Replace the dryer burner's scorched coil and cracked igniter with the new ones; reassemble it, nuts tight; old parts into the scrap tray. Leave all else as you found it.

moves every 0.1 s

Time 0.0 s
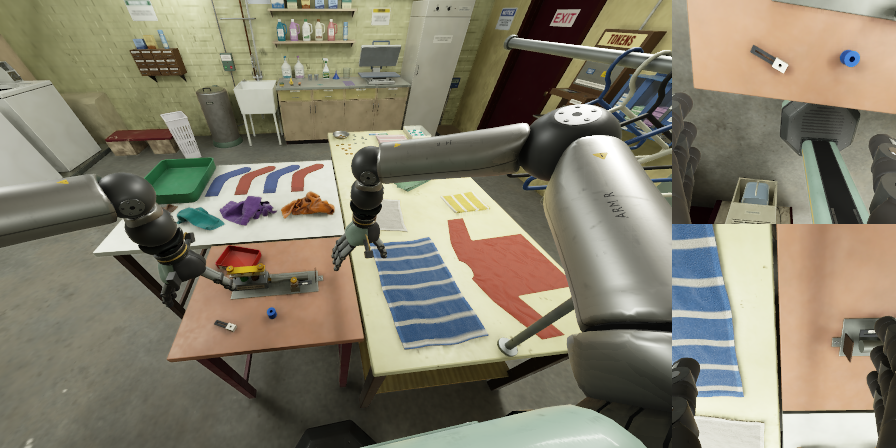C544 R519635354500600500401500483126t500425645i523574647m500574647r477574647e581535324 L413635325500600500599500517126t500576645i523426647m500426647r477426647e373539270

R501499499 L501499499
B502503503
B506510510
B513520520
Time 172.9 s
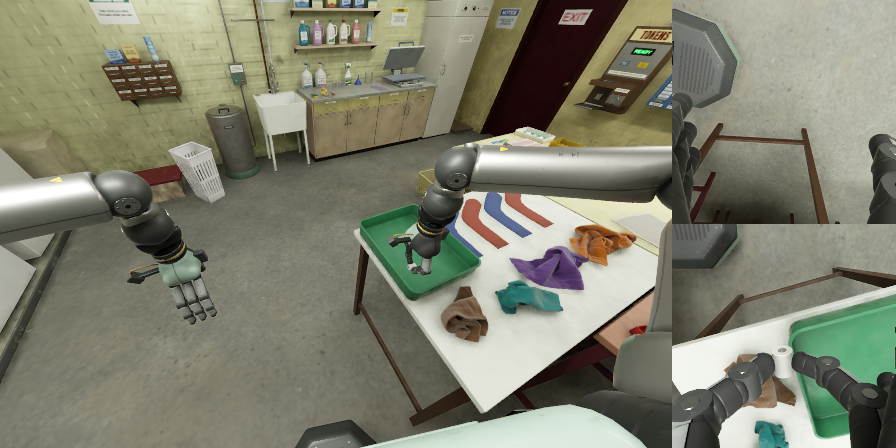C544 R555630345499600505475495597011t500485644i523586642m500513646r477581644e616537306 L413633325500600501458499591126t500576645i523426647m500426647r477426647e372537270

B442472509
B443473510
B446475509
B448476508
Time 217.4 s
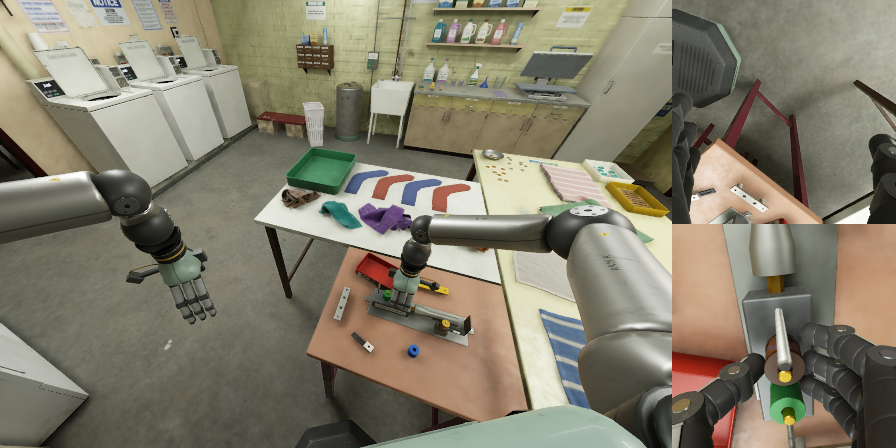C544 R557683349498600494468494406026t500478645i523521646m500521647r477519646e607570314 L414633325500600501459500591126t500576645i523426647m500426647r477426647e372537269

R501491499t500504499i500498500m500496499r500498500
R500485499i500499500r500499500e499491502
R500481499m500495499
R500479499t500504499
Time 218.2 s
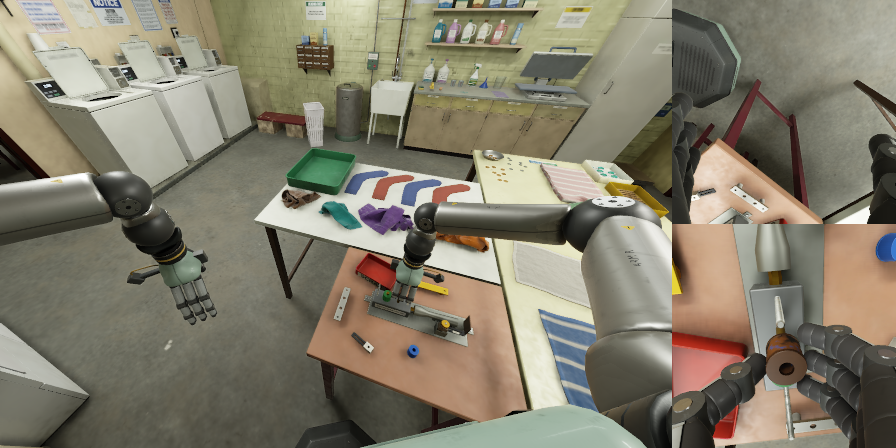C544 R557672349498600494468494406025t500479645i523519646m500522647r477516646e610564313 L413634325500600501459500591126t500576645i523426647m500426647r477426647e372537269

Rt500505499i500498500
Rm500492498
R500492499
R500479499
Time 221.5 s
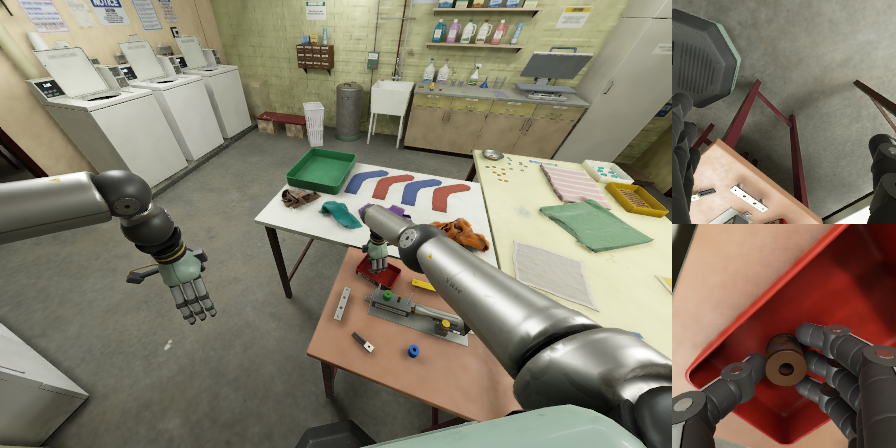C544 R540693390502600494529494404025t500479645i523518646m500521647r477516646e546588322 L414633325500600501458500591126t500576645i523426647m500426647r477426647e373537269

Rt500502499i500499500m500496499
R501499496500499500500t500500501i500499500m500500501r500499500
Rt500499500i500501500m500501500r500501500
R502499496500500500500t500499500i500502500m500501500r500502500
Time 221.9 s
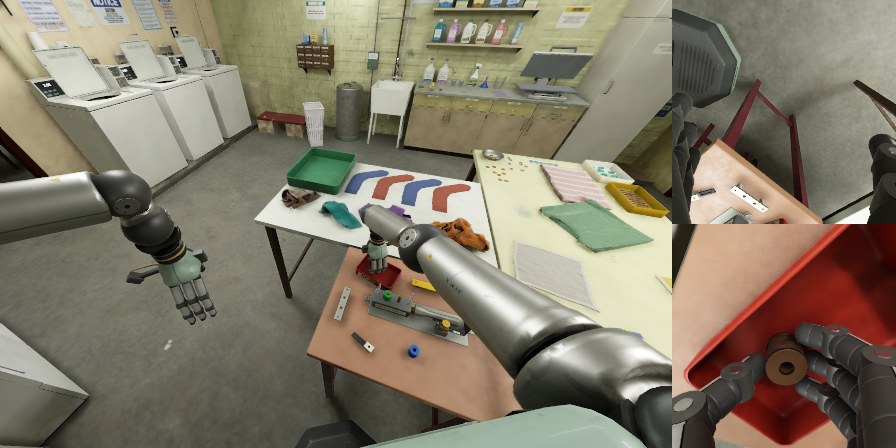C544 R540693390502600494530494405027t500478645i523518646m500522647r477515646e546588322 L414633325500600501459500591126t500576645i523426647m500426647r477426647e373537269

R502499497500501500500t500498500i500503500m500501500r500503500
Rm500502500
R501491497t500495500i500505500m500505500r500506500
R502479497t500492499i500509500m500508499r500511500e506485506
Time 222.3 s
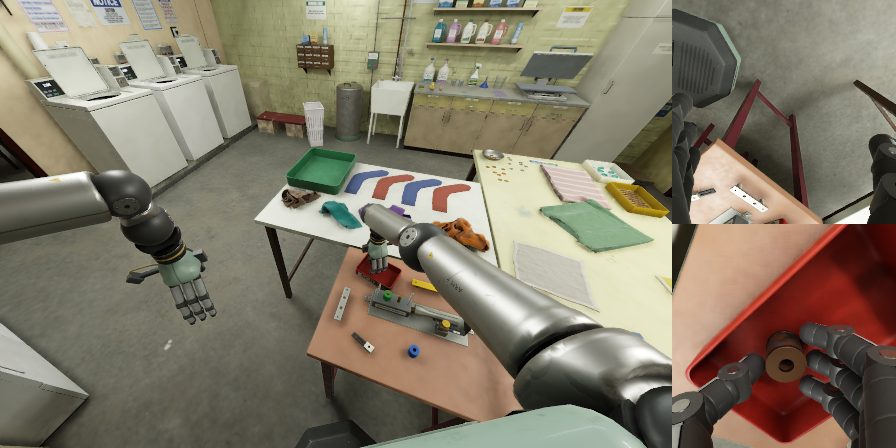C544 R540691390502600494529494405033t500475645i523522646m500525647r477520646e546588322 L414633325500600501459500591126t500576645i523426647m500426647r477426647e373537268

R503472493500501500500t500493499m500505499e522472511
R504471486t500495500
R505469482500501500500r500504500
R507470475500502500500
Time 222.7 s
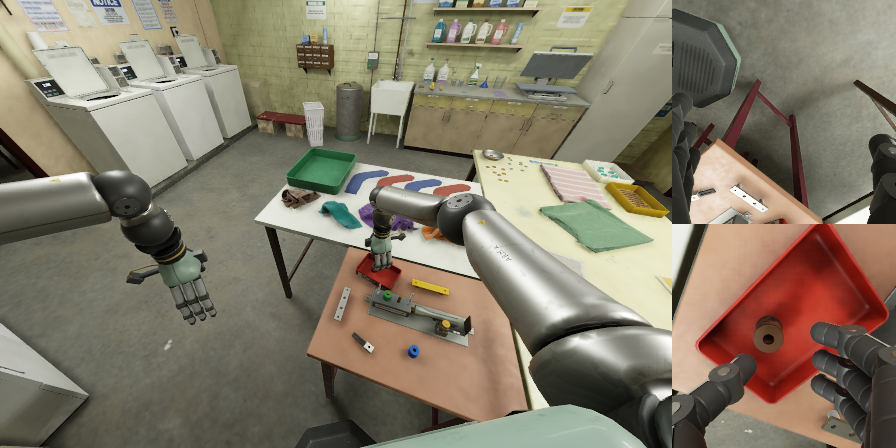C544 R542679385502600495527494404042t500470645i523528646m500529646r477528646e564573327 L414634325500600500459500591126t500576645i523426647m500426647r477426647e372537268

R508470469499503501500
R509468464499504501500e547473494
R509469460499504500500e543478491
R511475455499504500500e542485488
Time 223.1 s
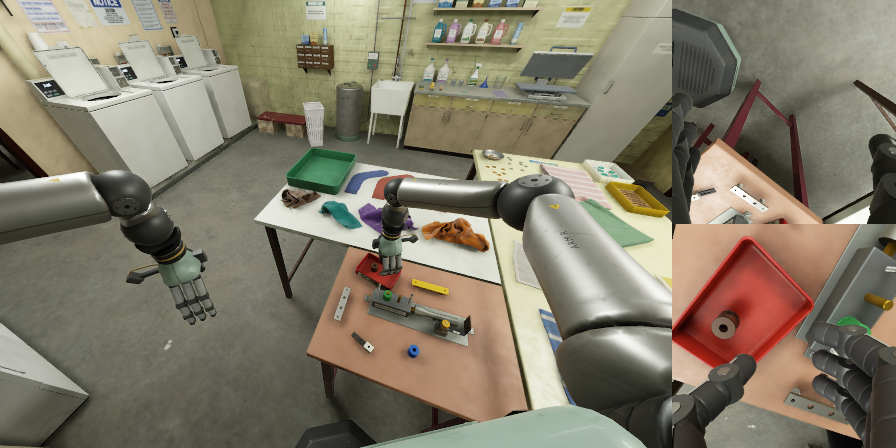C544 R546666370502600495521495402042t500469645i523528646m500529646r477529646e587561325 L414633325500600500458500591126t500576645i523426647m500426647r477426647e372537268

R512483451499505500500
R514491450499505500500
R514497449499505500500
R514500449499506500500
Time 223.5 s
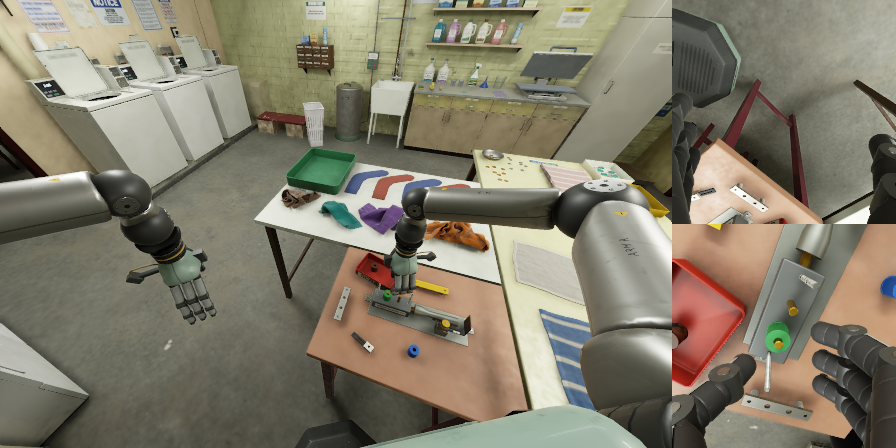C544 R552663349501600495513494401042t500469645i523528646m500529646r477529646e604559317 L413633325500600501458500591126t500576645i523426647m500426647r477426647e372537269

R513502449499506500500
R513508450499505501500e525504481
R513516453500505501500
R512525458500505500500
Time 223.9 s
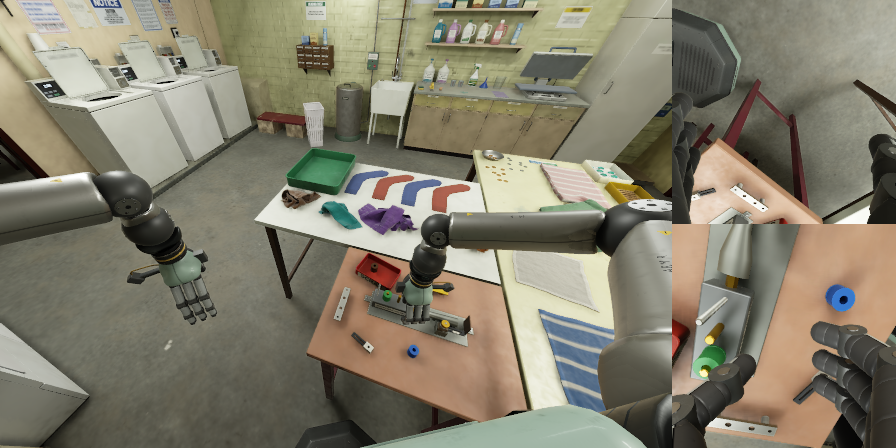C544 R558668329500600495505495400042t500469645i523528646m500529646r477529646e617562308 L413634325500600501458500591126t500576645i523426647m500426647r477426647e372537269

R510532462499504500500
R509535465499504500500
R509534467500504500500
R507528472500503500500
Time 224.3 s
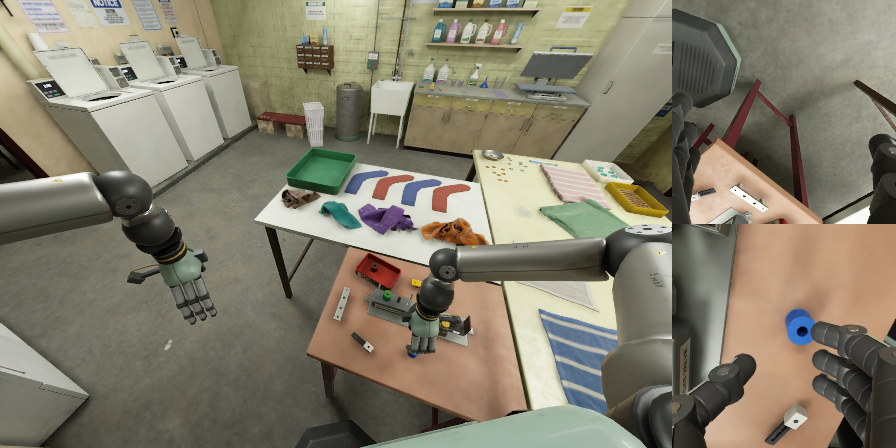C544 R562683314500600494499494400042t500469645i523528646m500529646r477529646e621570303 L413634325500600500459500591126t500576645i523426647m500426647r477426647e372537269

R506520479500502500500
R503510489
hold
hold
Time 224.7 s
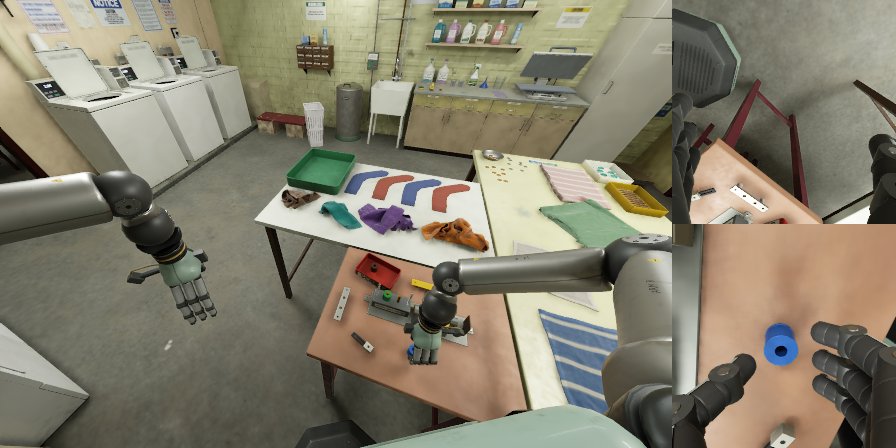C544 R563687310500600494498494400042t500469645i523528646m500529646r477529646e622573301 L413634325500600501458500591126t500576645i523426647m500426647r477426647e372537269

hold
hold
R500506499
R500514499
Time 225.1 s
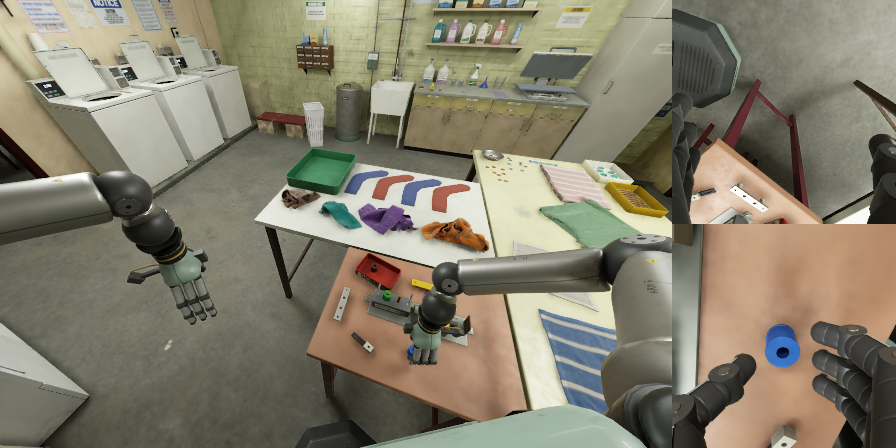C544 R563689311500600494498494400042t500469645i523528646m500529646r477529646e622573301 L413634325500600501459500591126t500576645i523426647m500426647r477426647e372537269

R500517499
R500515499 L500499499
R500508499
hold
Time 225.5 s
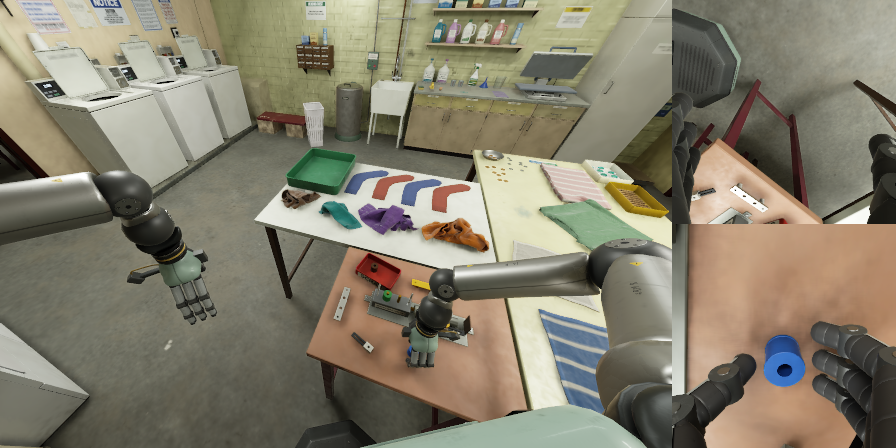C544 R563694311500600494498494400042t500469645i523528646m500529646r477529646e620576302 L413634325500600501459500591126t500576645i523426647m500426647r477426647e372537269

R500499499
hold
Rt500502500i500499500m500498500r500499500
Rt500505500i500496500m500495500r500496500
Rt500509500i500492500m500492500r500492500
Rt500505500i500494500m500495500r500490500
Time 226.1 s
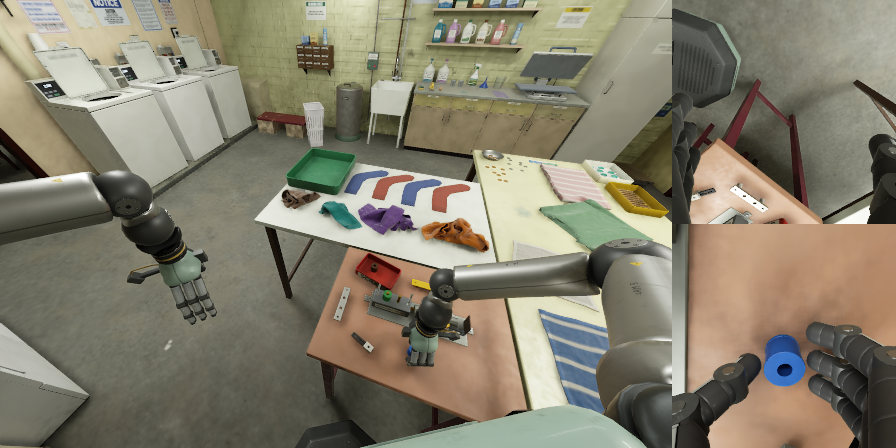C544 R563694311500600494498494400032t500475645i523524646m500524647r477524646e620576302 L413634325500600501458500591126t500576645i523426647m500426647r477426647e372537269

Rt500505500m500495500r500496500
Rt500504500i500496500m500495500r500496500
Rt500503499i500499500m500499500r500501500
Rt500506498i500498499m500498499r500498499
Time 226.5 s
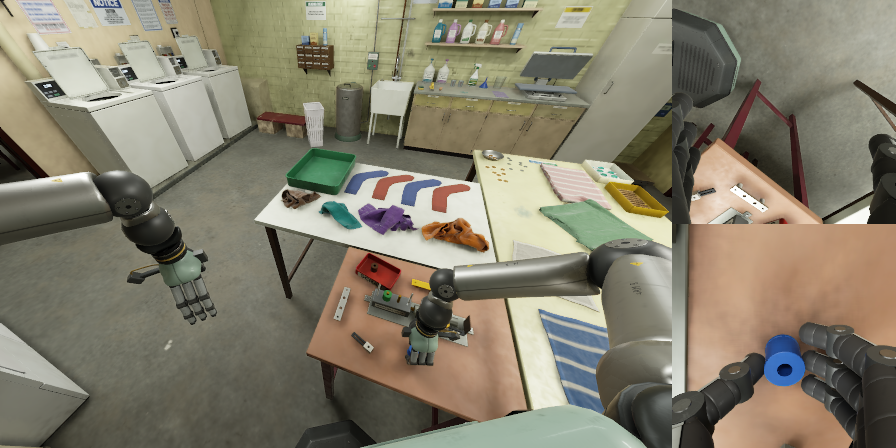C544 R563694311500600494498494400026t500478645i523520646m500521647r477520646e620576302 L413634325500600501459500591126t500576645i523426647m500426647r477426647e372537269

R500499499t500506498m500498499
R500495499i500498500m500496499r500497500
R500491499m500495499r500498500
R500487499
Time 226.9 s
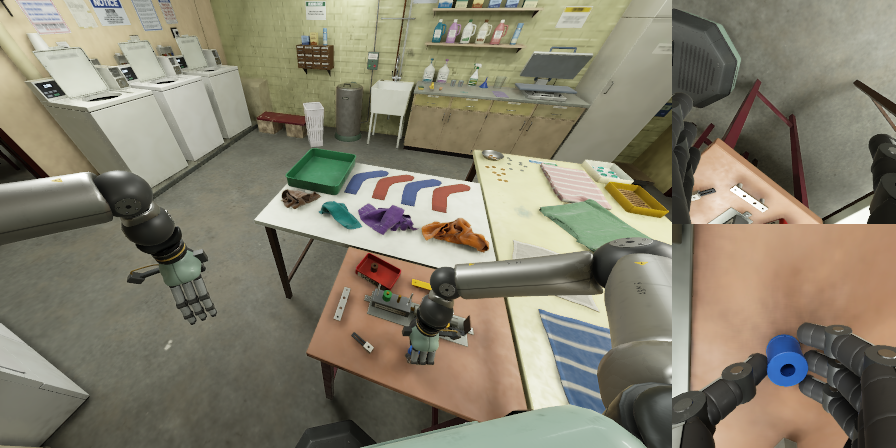C544 R563692311500600494498494400024t500480644i523518646m500522647r477518646e621576301 L413634325500600500459500591126t500576645i523426647m500426647r477426647e372537269

R500486499i500499500m500494498r500499500
R500490499
hold
hold
hold
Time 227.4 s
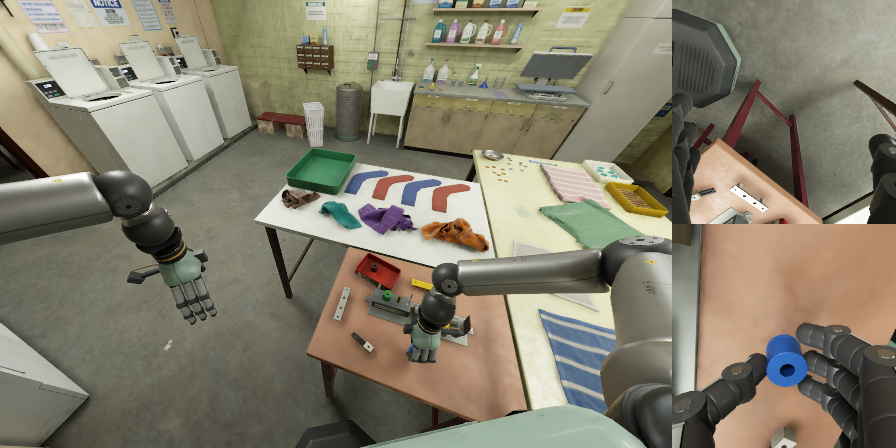C544 R563689311500600494498494400024t500480644i523518646m500521646r477517646e622574301 L413634325500600501458500591126t500576645i523426647m500426647r477426647e372537269

hold
hold
hold
R500500499
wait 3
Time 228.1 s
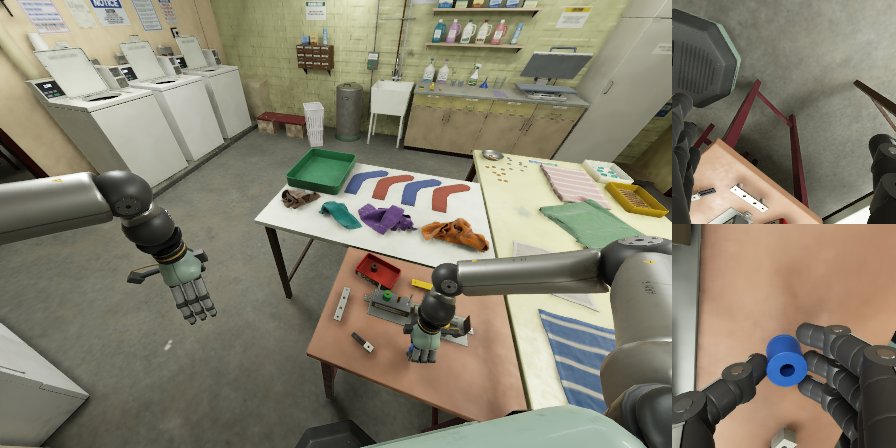C544 R563689311500600494498494400024t500480644i523518646m500521646r477517646e622574301 L413634325500600501459500591126t500576645i523426647m500426647r477426647e372537269

R499488507500502500500
R497476517500504500500
R496466526500506500500
R495460531500507500500
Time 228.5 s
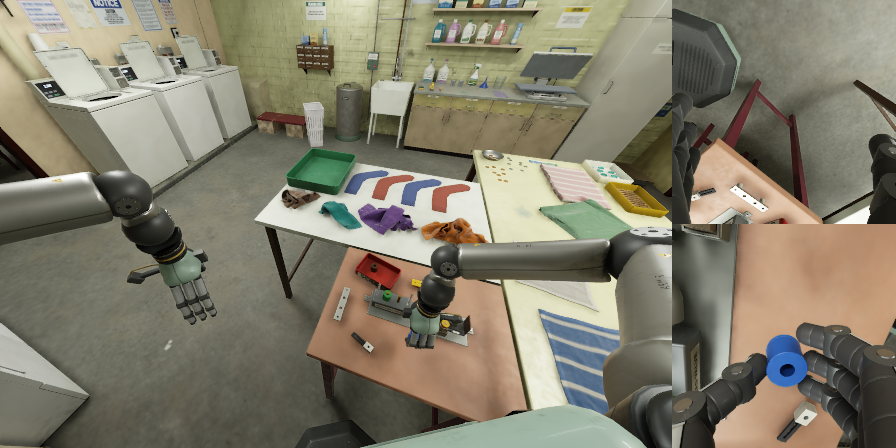C544 R561678319499600494491494401024t500480644i523518646m500521646r477517646e622570302 L413634325500600501458500591126t500576645i523426647m500426647r477426647e372537269

R495457534500508500500
R495460534500508500500
R495468538500509500500e488483514
R494478540500510499500
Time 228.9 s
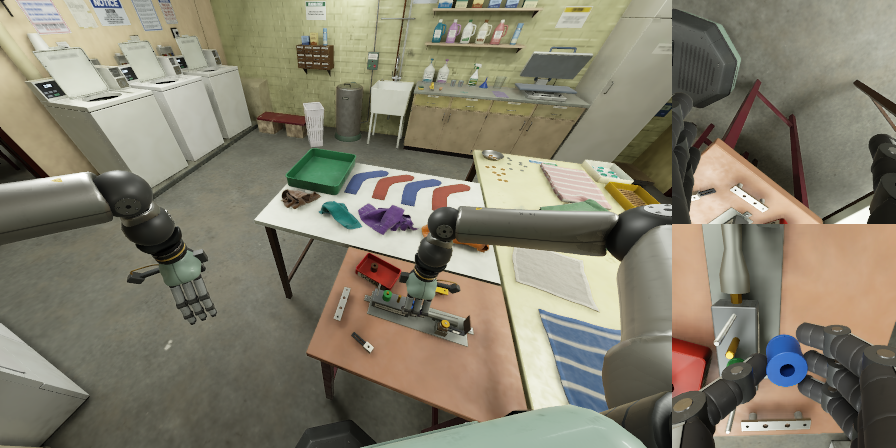C544 R559663336498600494478494403024t500480644i523518646m500521646r477517646e619562306 L413633325500600501459500591126t500576645i523426647m500426647r477426647e372537269

R495489536500510499500
R495498530500508500500
R497509522501505500500
R498518514501503500500
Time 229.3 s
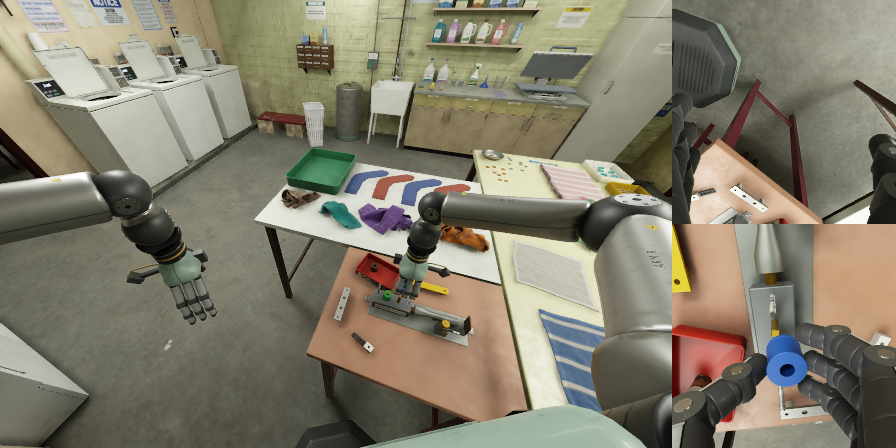C544 R557664348498600494468494405024t500480644i523518646m500521646r477517646e613562311 L414634325500600500459500591126t500576645i523426647m500426647r477426647e372537269

R500524506
R501524501
R500515499
hold
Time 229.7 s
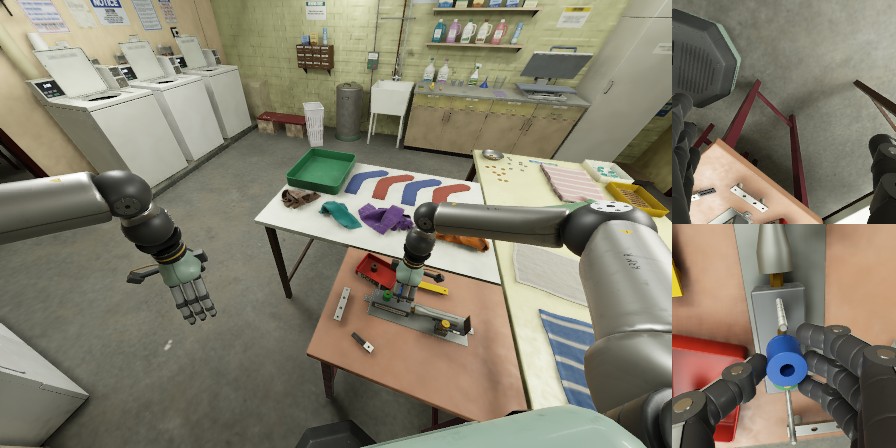C544 R557672349498600494468494406024t500480644i523518646m500521646r477517646e610566312 L413633325500600501459500591126t500576645i523426647m500426647r477426647e372537269

hold
hold
hold
R500502498
R500506498
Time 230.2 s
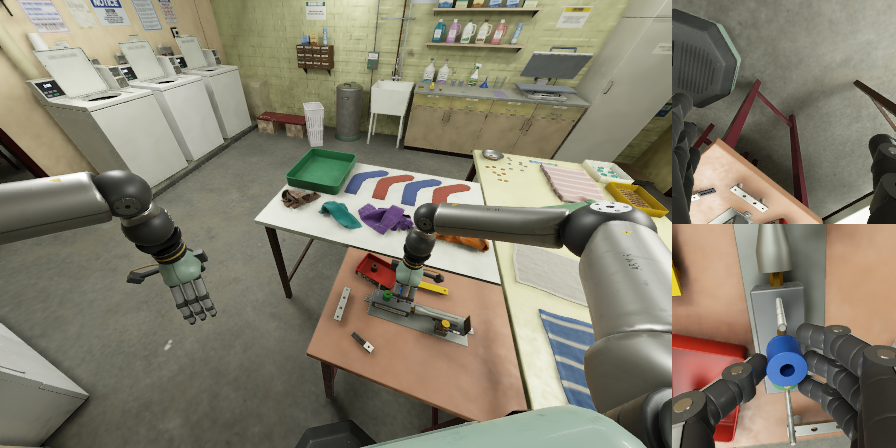C544 R557673349498600494468494406024t500480644i523518646m500521646r477517646e610567312 L413633325500600501458500591126t500576645i523426647m500426647r477426647e372537269

R501509499
R501510499
R500512499
R500515499
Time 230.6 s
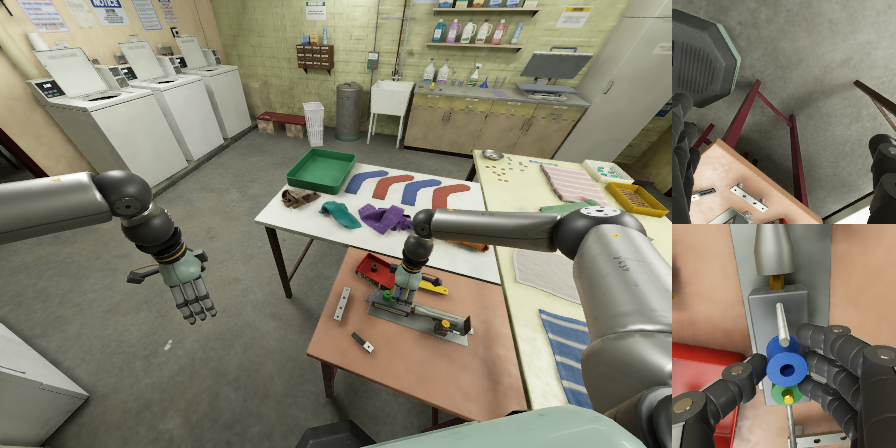C544 R557678349498600494468494406024t500480644i523518646m500521646r477517646e609569313 L414633325500600501459500591126t500576645i523426647m500426647r477426647e372537269

R500515499
R500514498
R500508498
hold
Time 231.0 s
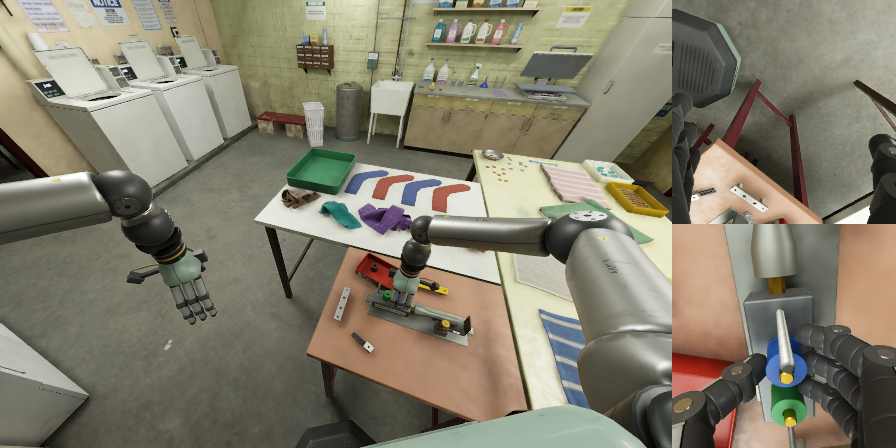C544 R557683349498600494468494406024t500480644i523518646m500521646r477517646e607572313 L414633325500600501459500591126t500576645i523426647m500426647r477426647e372537269

hold
R500500499t500503500m500495499
R500500499500499500500t500501500m500498500
Rt500499500m500501500
R501500499500501500500i500501500r500501500
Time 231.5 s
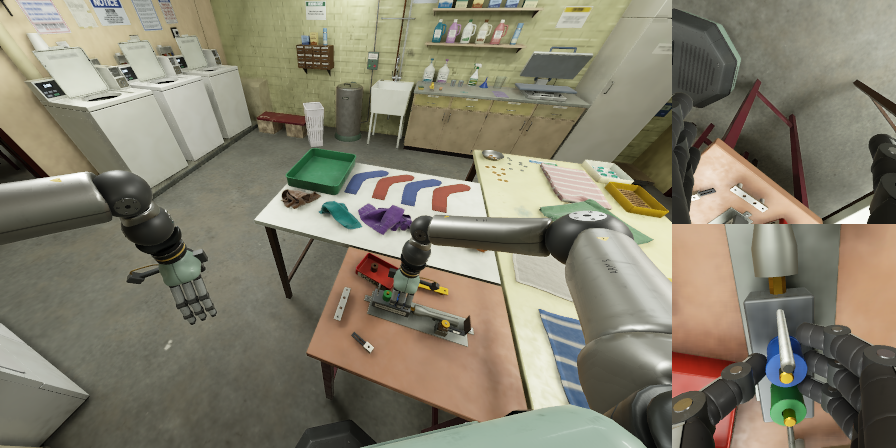C544 R557683349498600494468494405025t500479644i523518646m500522646r477517646e607572313 L414633325500600501458500591126t500576645i523426647m500426647r477426647e372537269

Rt500499500i500502500m500501500r500502500
R500497499t500499500m500501500
R500485499t500497500i500504500m500503500r500504500
R500472499t500494500i500506500m500505500r500507500e503485501
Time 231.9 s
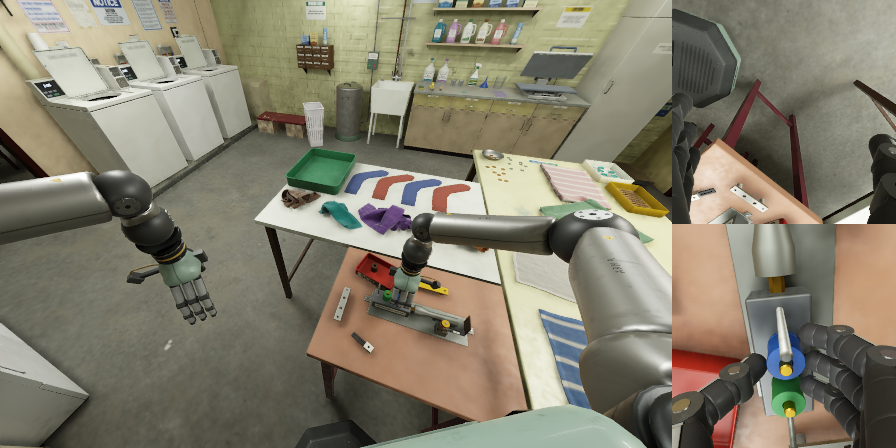C544 R557679349498600494467494406029t500477644i523521646m500524646r477520646e608571313 L414634325500600500459500591126t500576645i523426647m500426647r477426647e372537269

R500463499t500494500i500506500e505480500
R499460499i500505501m500502500r500505501e505480499
R493466499500505500500r500503501
R485477499500511500500
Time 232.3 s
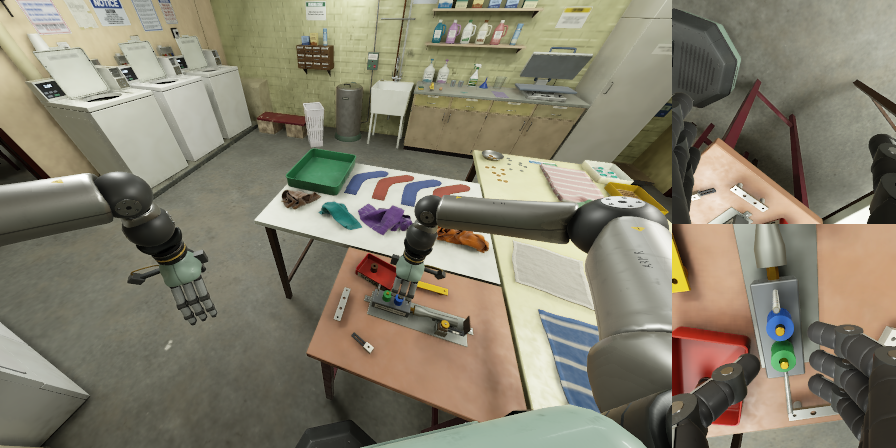C544 R555665349498600495463494407037t500472645i523526647m500527646r477526647e611564312 L413634325500600501458500591126t500576645i523426647m500426647r477426647e372538269

R477488500500520500500
R470495500499528500500t500499500
R462499500499536500500
R454501500500542500500
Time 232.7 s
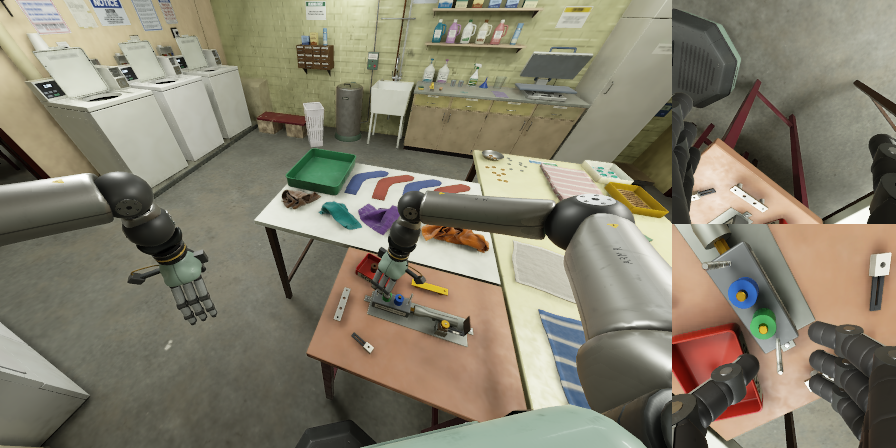C544 R541663349495600496426494433038t500472645i523527647m500527646r477526647e605566316 L413634325500600500459500591126t500576645i523426647m500426647r477426647e372538269

R450504500500547500500e466514517
R451510499500548500500e464514516
R456522499500541500500e462521513
R462533500501533500500
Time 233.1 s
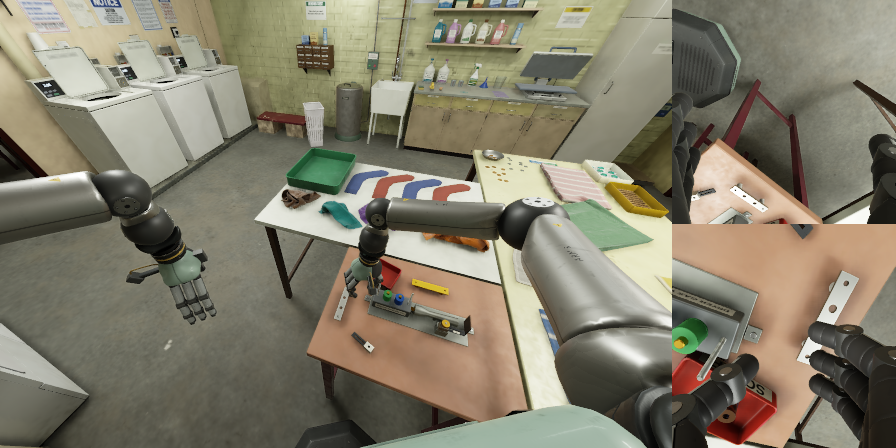C544 R521670349494600499401494491038t500472645i523527647m500527646r477526647e590572322 L414633325500600501459500591126t500576645i523426647m500426647r477426647e373537269

R467540499501530500500
R471541499501527500500
R478534500500521501500
R484525499500516501500
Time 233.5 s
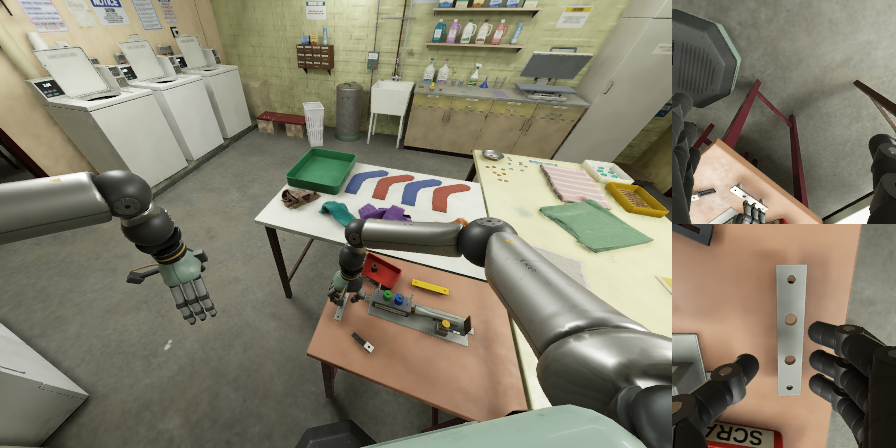C544 R509686349494600501404494527038t500472645i523527647m500527646r477526647e577584323 L414634325500600501459500591126t500576645i523426647m500426647r477426647e373537269

R492513499501509500500
R498503499501503500500
hold
hold
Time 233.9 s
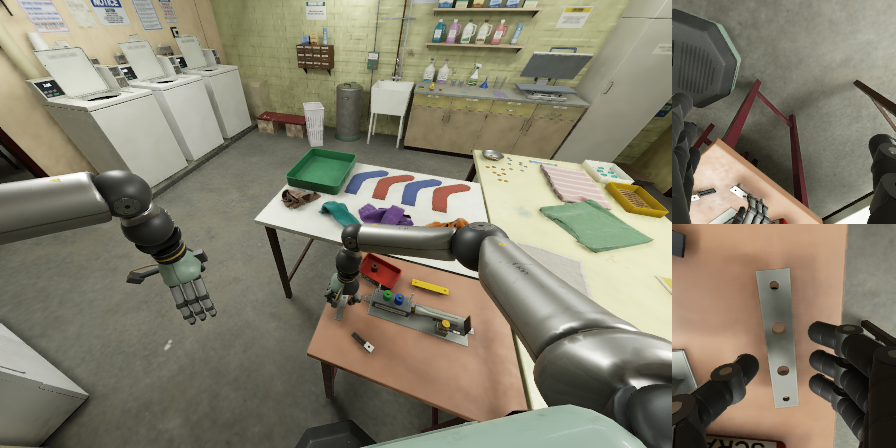C544 R507688350495600502405494532038t500472645i523527647m500527646r477526647e574587322 L414633325500600501459500591126t500576645i523426647m500426647r477426647e373537269

hold
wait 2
R502499499
hold
hold
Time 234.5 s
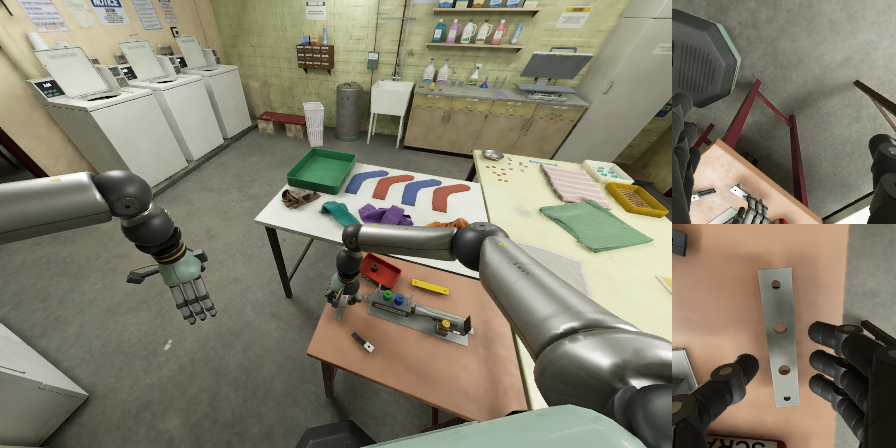C544 R508688350494600502405494532038t500472645i523527647m500527646r477526647e574587322 L414633325500600501459500591126t500576645i523426647m500426647r477426647e373537269

hold
R501504499
R501510499
R500513499
R500511499
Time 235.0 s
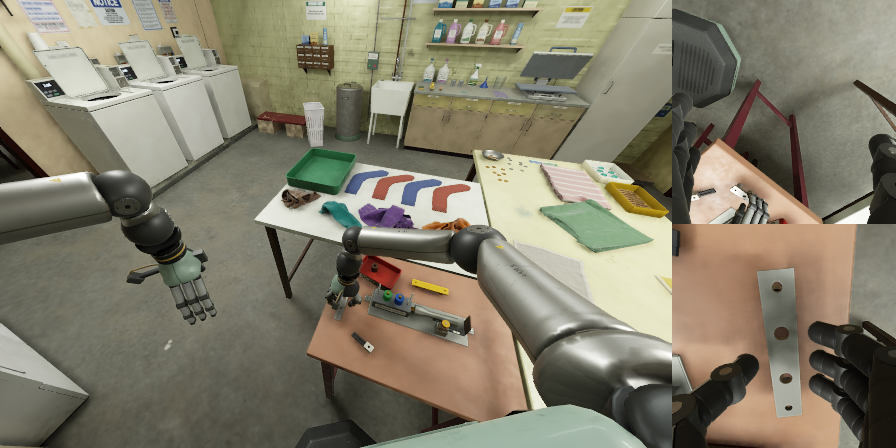C544 R508692350495600502405494532038t500472645i523527647m500527646r477526647e573589322 L414633325500600501459500591126t500576645i523426647m500426647r477426647e373537269

R501506499
hold
hold
Rt500501500i500498500m500499500r500498500
Rt500504500i500494500m500495500r500495500
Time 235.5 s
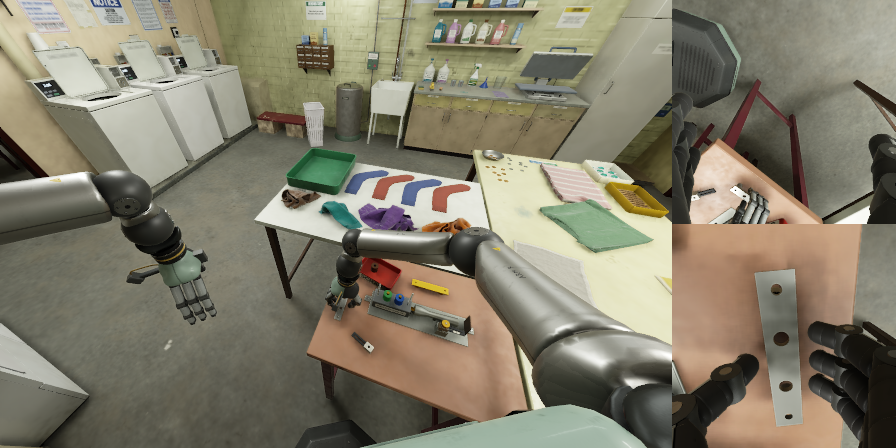C544 R508694350495600502405494532037t500472645i523526647m500527646r477526647e573590321 L414633325500600501459500591126t500576645i523426647m500426647r477426647e373537269

Rt500508500i500491500m500492500r500495500
Rt500510500i500495500m500490500r500495500
Rt500504500i500494500m500495500r500495500
Rt500504500m500496500r500495500
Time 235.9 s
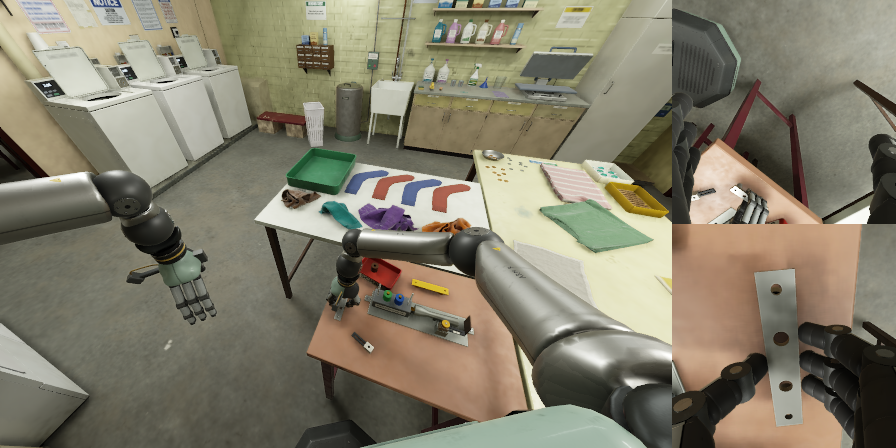C544 R508694350495600502405494532022t500479645i523519647m500519647r477519647e573590321 L414633325500600501458500591126t500576645i523426647m500426647r477426647e373537269

Rt500501500i500499500m500499500r500499500
Rt500504499i500499499m500498499r500499499
Rt500508498i500497499m500497499r500498499
Rt500508497m500496499
